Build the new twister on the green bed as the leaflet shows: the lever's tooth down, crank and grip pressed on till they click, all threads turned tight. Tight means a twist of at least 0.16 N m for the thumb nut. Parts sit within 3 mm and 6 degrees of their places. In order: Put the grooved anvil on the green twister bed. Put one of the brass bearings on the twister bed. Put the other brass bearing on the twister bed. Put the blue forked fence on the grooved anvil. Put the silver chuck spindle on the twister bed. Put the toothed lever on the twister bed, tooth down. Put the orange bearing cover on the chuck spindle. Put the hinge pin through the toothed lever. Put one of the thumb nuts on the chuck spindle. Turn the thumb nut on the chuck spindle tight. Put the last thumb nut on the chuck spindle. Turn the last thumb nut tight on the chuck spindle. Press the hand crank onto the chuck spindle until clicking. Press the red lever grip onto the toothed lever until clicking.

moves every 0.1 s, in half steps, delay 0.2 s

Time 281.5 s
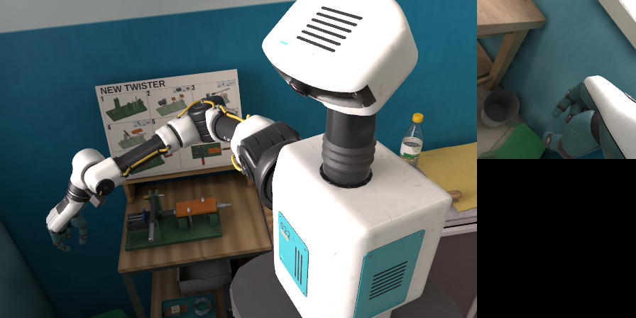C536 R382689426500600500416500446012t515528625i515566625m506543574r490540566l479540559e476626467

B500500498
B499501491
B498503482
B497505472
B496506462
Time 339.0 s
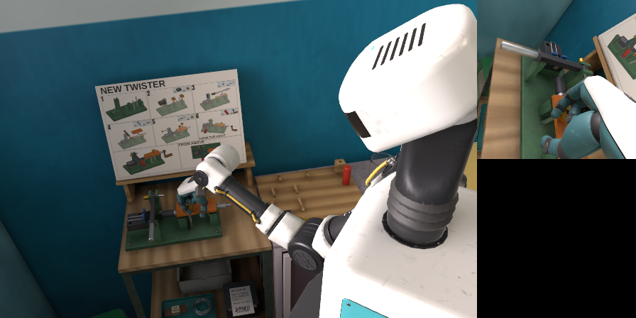C536 R455700462500600499407501536017t515522624i517564624m506544574r490540566l478539559e532673403

R490498525i497511501
R500496530i497509500
R510496526
R516494518i499499500
R518496508i501496500
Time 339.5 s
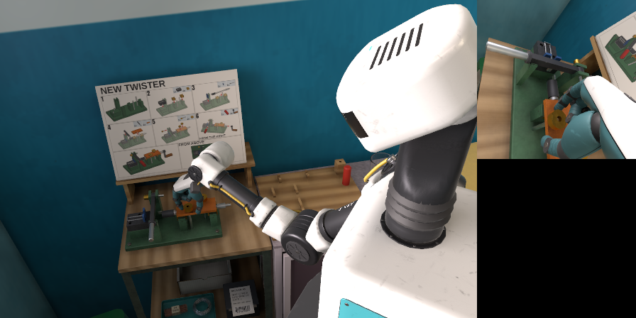C536 R453700468501600499407501536024t515522624i514577626m506544574r490540566l478539559e530670407

R521496503i501495500
R521496497i501495500
R523498490i501494499
R522498483i501492499
R520498477i502490499
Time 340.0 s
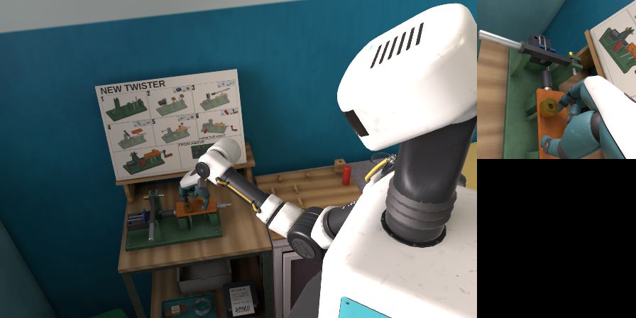C536 R457700470500600500407500536024t515522624i514578626m506544574r490540566l478539559e534671408

R510498478i502489499
R503498482i503489499
hold
hold
Ri501501500
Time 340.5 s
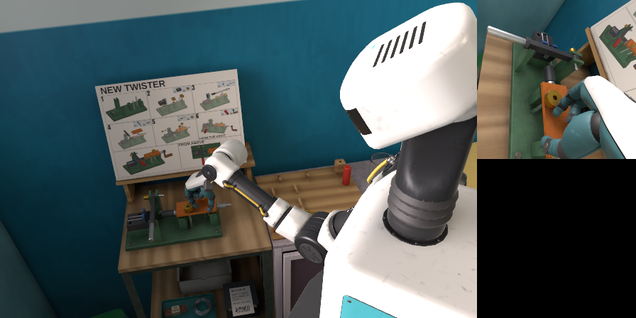C536 R461700468500600500407500537019t515522624i515567625m506544574r490540566l478539559e537673407

R498500494i500504501
R497500487i500506501
R496500477i500507501
R488500471i500508501
R482500471i500510502
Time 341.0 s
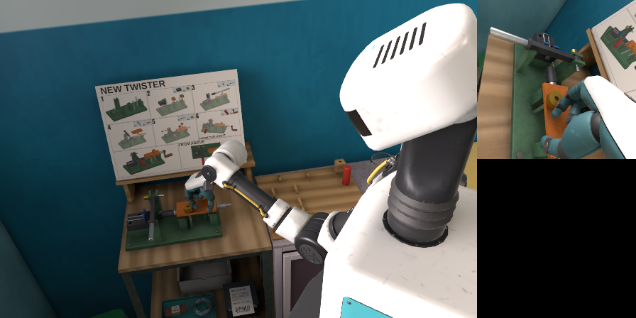C536 R460700467500600500407500537017t515522624i516565624m506544574r490540566l478539559e537673407

R476500479i499511502
R472500487i499513502
R472500498i499513501
R474500507i498513501
R479498516i498510501
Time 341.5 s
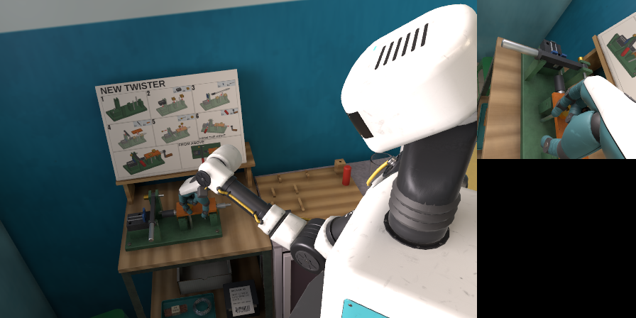C536 R456700462500600500407500536020t515522624i516570625m506544574r490540566l478539559e533673402

R484498522
R493496522i498502500
R499496520i500495499
R507494517i501493499
R512494516
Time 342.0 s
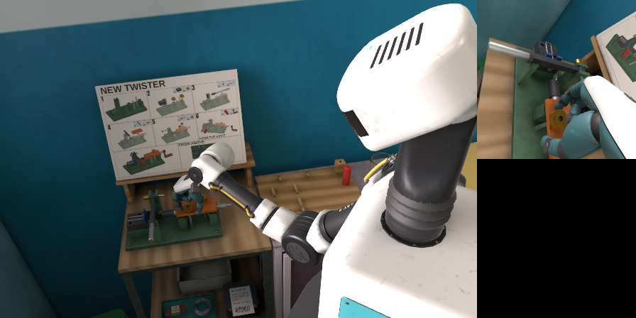C536 R452701467501600499407501536024t515522624i514578626m506544574r490540566l478539559e530670406

R518498511i500495500
R522498504i500495500
R527498497i500493500
R526496490i501492499
R521498481i501492499
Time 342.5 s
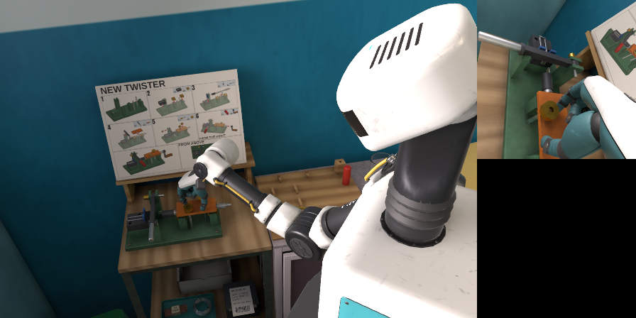C536 R456700470500600500407500536023t515522624i514576626m506544574r490540566l478539559e533670408

R516498475i502490499
R508498469i502491499
R499498463i502491499
R490498464
R482500471i501501500
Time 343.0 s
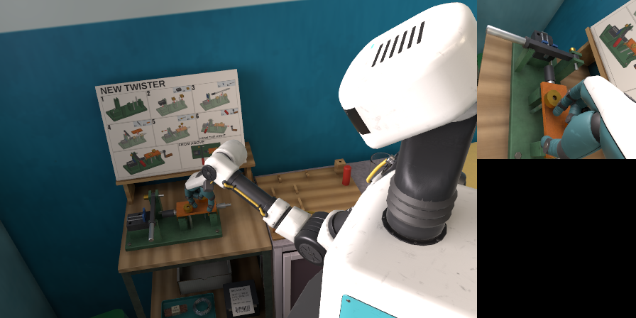C536 R460700468500600500407500537019t515522624i515567625m506544574r490540566l478539559e537673407

R478500482i501505501
R475500490i500507501
R475500498i499509501
R476498506i499509501
R479498513i498511502
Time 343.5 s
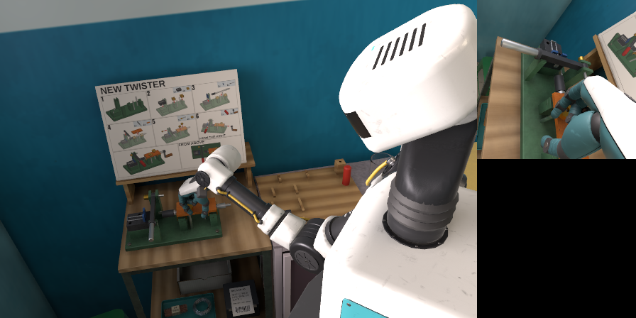C536 R456700462500600499407501536017t515522624i517563624m506544574r490540566l478539559e534674403

R485496519i498511502
R493496525i498510501
R498496525i498506500
R502496517i498501500
Ri500496500
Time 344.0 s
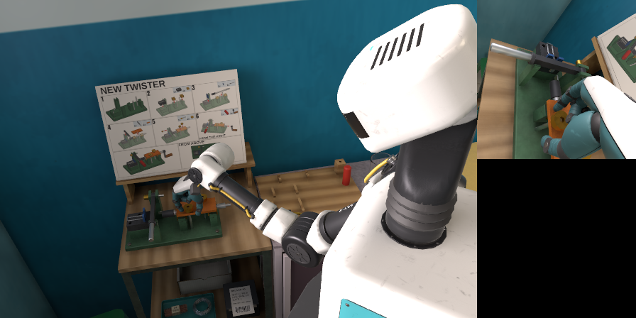C536 R452701467501600499407501536024t515522624i515577626m506544574r490540566l478539559e530670406

Ri500495500
hold
Ri501495499
Ri501495499
R503498497i501495499
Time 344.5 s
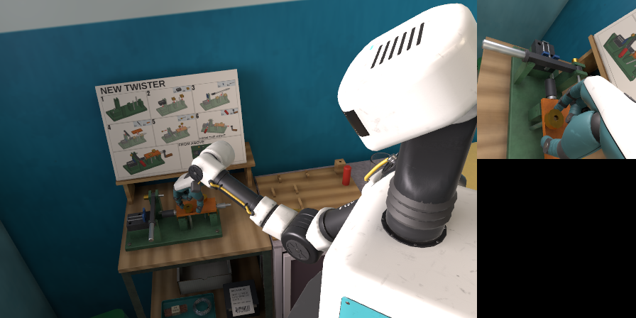C536 R452700468500600500407500536023t515522624i514575626m506544574r490540566l478539559e530670407

R505498496i500495499
Ri500495499
Ri500494499
Ri501493500
hold
Ri501492499
R506498498
R507498502i500491499
R510498505
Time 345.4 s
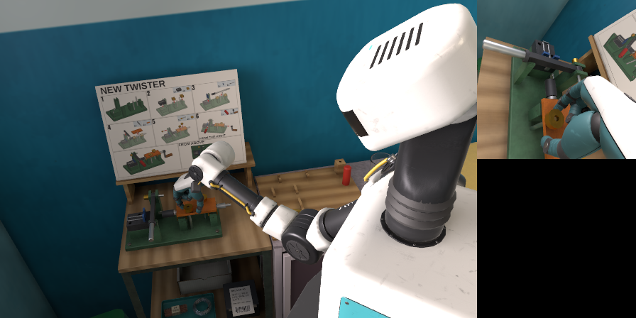C536 R452701468500600500407500536022t515522624i515574626m506544574r490540566l478539559e530670406

R512496508i501490499
R514498507i501490498
R517498504
R517498501i501489498
R517498498
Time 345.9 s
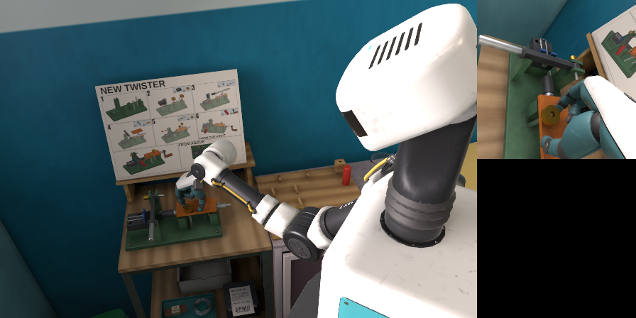C536 R454701470500600500407500536022t515522624i515573626m506544574r490540566l478539559e532670408

R514496495
R513496491
R512496489
R511498488
R509498486i502495499
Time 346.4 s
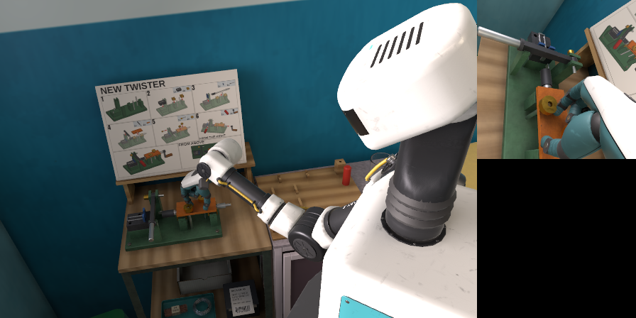C536 R457701471500600500407500537020t515522624i515569625m506544574r490540566l478539559e534671408

R509496486i501498499
R508496485i501500500
R507498483i501501500
R504498483i500503501
R501498480i500503501
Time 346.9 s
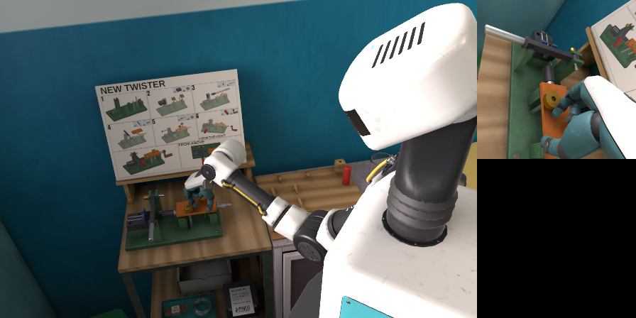C536 R460701469500600500407500537018t515522624i516566624m506544574r490540566l478539559e537672408

R498498480i500505501
R496498480i500505501
R494500481i500506501
R493500483i500507501
R490500485i500508501
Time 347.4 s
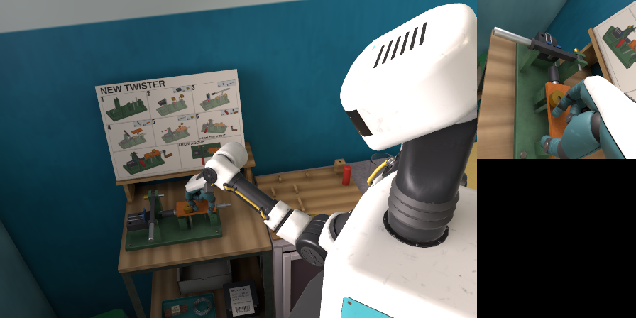C536 R461700465500600500407500537018t515522624i515566625m506544574r490540566l478539559e538674405

R487500485i500509501
R485500486i500510501
R484500488i500512502
R482500492i500513502
R481500493i500514502
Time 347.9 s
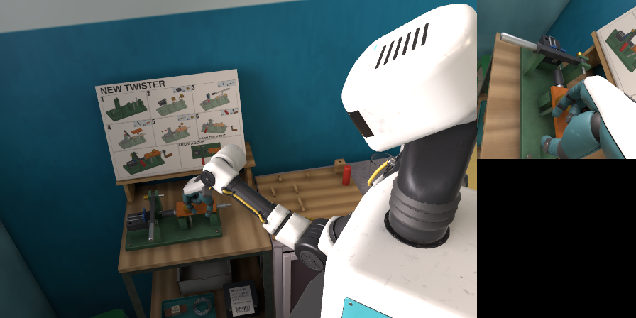C536 R459700463500600500407500537018t515522624i516566624m506544574r490540566l478539559e536675403

R480500496i499515501
R483498502i498511500
R484496506
R487496506i498505500
R488494505i498500500
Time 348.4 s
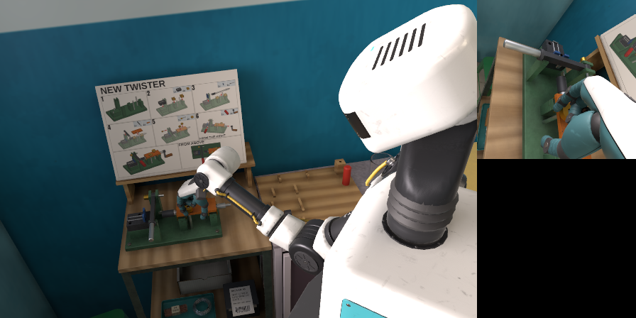C536 R455701462500600499407501536024t515522624i516578626m506544574r490540566l478539559e534674402

R490494504i498498500
R492496507i499496499
R495496507i500494499
R495496507i500494499
R497496508i500494500
